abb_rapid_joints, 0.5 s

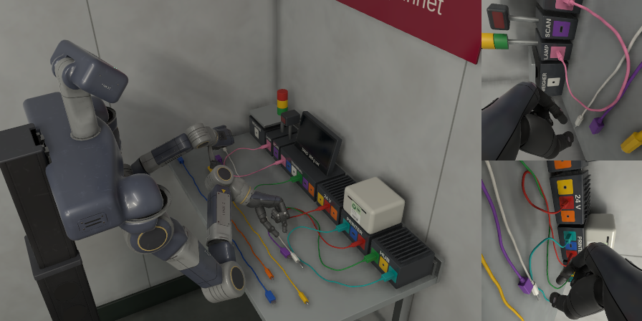R joints 2 34 -58 93 -30 -110 21, 487 -108 80, 6 -70 -71, 100 7 2, 5, tips 15 32 125, 15 61 126, 6 44 74, -10 41 66, -21 39 59. L joints 58 30 -63 101 -14 -75 -9, 530 395 80, 6 70 -71, -100 7 -1, 5, tips 15 -33 124, 16 -61 125, 6 -44 74, -10 -40 66, -22 -39 60. Torso joints 569. Base. Camera -80 -1041 1091, 36 74 -57, 88 -46 -5
T_ROB_R: MoveAbsJ [1.8,34.4,-58.1,93.3,-29.7,-110.0,20.6], vmax, fine, tool0;
T_ROB_R: g_MoveTo 5.0;
T_ROB_R: Set_thumb [14.8,32.3,124.5];
T_ROB_R: Set_index [15.4,60.8,125.6];
T_ROB_R: Set_middle [6.5,43.8,74.3];
T_ROB_R: Set_ring [-10.2,40.6,66.2];
T_ROB_R: Set_little [-21.1,39.4,59.4];
T_ROB_L: MoveAbsJ [57.8,30.3,-63.1,100.6,-13.9,-75.2,-8.7], vmax, fine, tool0;
T_ROB_L: g_MoveTo 4.7;
T_ROB_L: Set_thumb [14.9,-32.6,124.3];
T_ROB_L: Set_index [15.6,-60.7,125.3];
T_ROB_L: Set_middle [6.2,-44.0,74.2];
T_ROB_L: Set_ring [-9.7,-40.1,65.8];
T_ROB_L: Set_little [-21.6,-39.1,59.6];
Set_torso [569.2];
Set_base [0.0,0.0,0.0];

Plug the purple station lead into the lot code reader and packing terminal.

T_ROB_R: MoveAbsJ [0.9,30.8,-59.1,87.5,-31.6,-105.2,26.3], vmax, fine, tool0;
T_ROB_R: g_MoveTo 4.9;
T_ROB_R: Set_thumb [14.7,32.3,124.5];
T_ROB_R: Set_index [14.8,60.7,125.8];
T_ROB_R: Set_middle [6.4,43.7,74.2];
T_ROB_R: Set_ring [-10.3,40.6,66.4];
T_ROB_R: Set_little [-21.6,39.5,59.3];
T_ROB_L: MoveAbsJ [62.0,24.9,-64.7,92.9,-17.6,-63.0,-8.3], vmax, fine, tool0;
T_ROB_L: g_MoveTo 12.8;
T_ROB_L: Set_thumb [14.9,-27.6,124.3];
T_ROB_L: Set_index [14.7,-66.7,125.3];
T_ROB_L: Set_middle [5.8,-43.8,74.1];
T_ROB_L: Set_ring [-9.8,-40.2,66.2];
T_ROB_L: Set_little [-20.9,-39.0,59.5];
